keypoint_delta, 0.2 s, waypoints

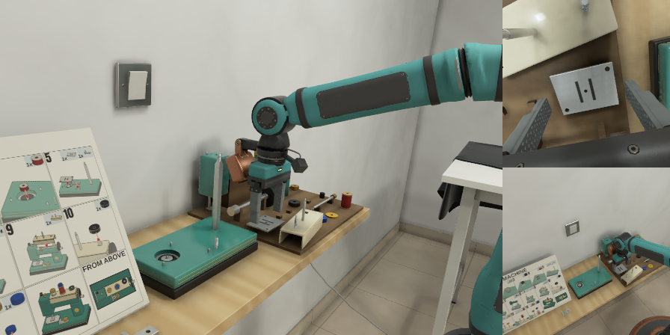R 62 354 910, 0 100 0, -57 0 -82, 88. Base. Camera 405, 2 27 96, 100 -7 0

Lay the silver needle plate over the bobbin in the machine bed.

R500518500 B500500500
